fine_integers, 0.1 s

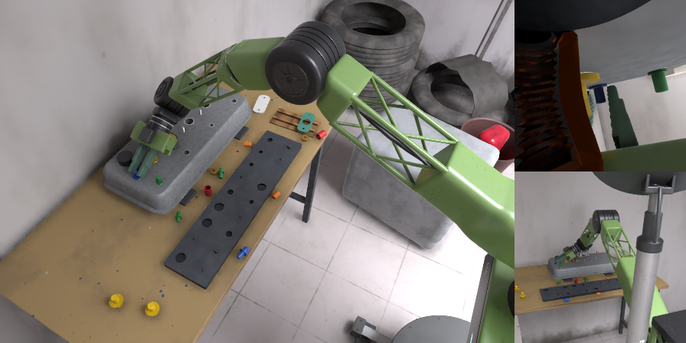R 1077 152 97, 0 87 -49, -100 0 -1, 20. Camera 459 570 933, 31 -55 -77, -87 -49 0
107717,15191,9703,-15817,15721,9114,2044

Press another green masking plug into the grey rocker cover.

107713,15210,9696,-15819,15723,9112,2043
